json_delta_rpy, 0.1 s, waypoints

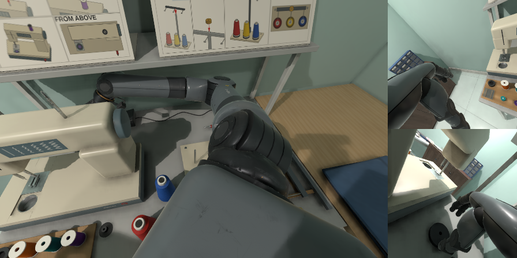R 601 -186 55, 11 20 -97, 48 85 23, 69, tips 17 4 124, 27 90 125, 6 89 125, -13 40 67. L 360 299 319, 6 -4 -100, -100 -7 -5, 96, tips 17 13 122, 29 -106 123, 6 -107 125, -18 -107 121. Base. Head -60 50. Camera 89 -67 505, 32 -55 -77, -87 -50 0

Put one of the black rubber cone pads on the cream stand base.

{"right": {"position": {"x": 1.1, "y": 0.5, "z": -30.2}, "rotation": {"roll": -10.3, "pitch": 5.8, "yaw": -0.4}, "thumb": {"thumb_x": 0.1, "thumb_y": -0.3, "thumb_z": 0.0}, "index": {"index_x": -0.2, "index_y": 0.2, "index_z": 0.0}, "middle": {"middle_x": 0.0, "middle_y": -0.3, "middle_z": 0.0}, "ring": {"ring_x": 0.1, "ring_y": 0.0, "ring_z": -0.1}}, "left": {"position": {"x": -0.1, "y": 0.6, "z": -0.5}, "rotation": {"roll": 0.0, "pitch": 0.0, "yaw": 0.3}}, "base": {"forward": 0.2, "left": 0.0, "turn_left": 0.0}, "head": {"pan": 0.2, "tilt": 0.0}}
